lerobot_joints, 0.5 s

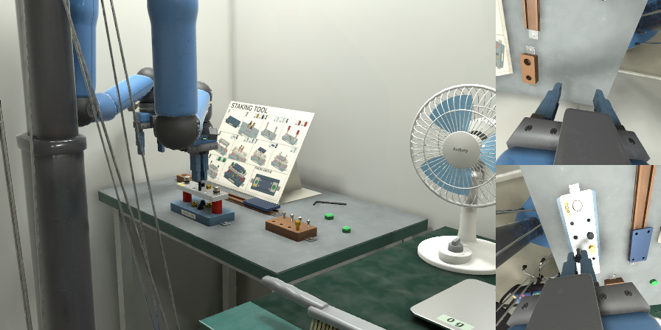R joints -47 -8 111 0 -103 -43, 289 7 120, 0 0 -100, 100 -1 0, 12. L joints 24 -14 120 0 -106 -114, 324 321 142, 0 0 -100, -100 0 0, 63. Torso joints 808. Base. Camera -602 -1268 511, 62 75 -23, 77 -64 0
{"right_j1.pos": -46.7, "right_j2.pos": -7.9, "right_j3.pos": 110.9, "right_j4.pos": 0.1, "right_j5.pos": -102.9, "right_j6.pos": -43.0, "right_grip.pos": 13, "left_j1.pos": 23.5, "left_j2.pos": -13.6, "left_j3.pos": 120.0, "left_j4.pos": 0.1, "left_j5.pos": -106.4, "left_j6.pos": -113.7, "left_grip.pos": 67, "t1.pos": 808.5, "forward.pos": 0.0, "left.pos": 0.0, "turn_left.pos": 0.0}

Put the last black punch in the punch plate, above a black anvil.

{"right_j1.pos": -46.7, "right_j2.pos": -8.1, "right_j3.pos": 109.0, "right_j4.pos": 0.1, "right_j5.pos": -100.7, "right_j6.pos": -43.0, "right_grip.pos": 0, "left_j1.pos": 23.6, "left_j2.pos": -13.6, "left_j3.pos": 120.0, "left_j4.pos": 0.1, "left_j5.pos": -106.4, "left_j6.pos": -113.7, "left_grip.pos": 67, "t1.pos": 808.5, "forward.pos": -0.1, "left.pos": 0.1, "turn_left.pos": 0.0}
